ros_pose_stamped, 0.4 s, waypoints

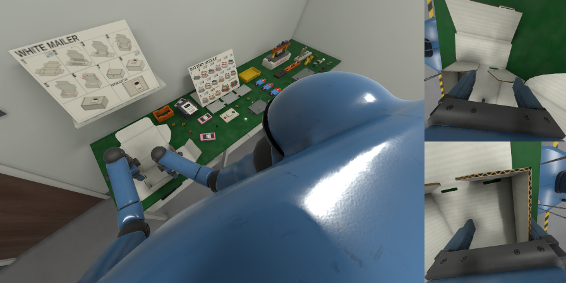R 464 -32 15, -1 0 -100, -100 0 1, 93. L 536 114 88, 1 -1 -100, 100 0 1, 82. Base. Camera 76 -43 852, 40 -32 -86, -63 -77 0
right_pose: {position: {x: 0.4643, y: -0.0323, z: 0.0154}, orientation: {x: 0.708, y: -0.706, z: -0.005, w: 0.005}}
right_gripper: {position: 0.0933}
left_pose: {position: {x: 0.5355, y: 0.1143, z: 0.0878}, orientation: {x: 0.708, y: 0.706, z: 0.002, w: 0.007}}
left_gripper: {position: 0.0818}
base: {forward: 0.0000, left: 0.0000, turn_left: 0.000}

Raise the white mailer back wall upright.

right_pose: {position: {x: 0.4668, y: -0.0327, z: 0.0049}, orientation: {x: 0.708, y: -0.706, z: -0.015, w: 0.017}}
right_gripper: {position: 0.0940}
left_pose: {position: {x: 0.4886, y: 0.1149, z: 0.0776}, orientation: {x: 0.708, y: 0.705, z: -0.026, w: -0.024}}
left_gripper: {position: 0.0804}
base: {forward: -0.0001, left: 0.0000, turn_left: 0.000}
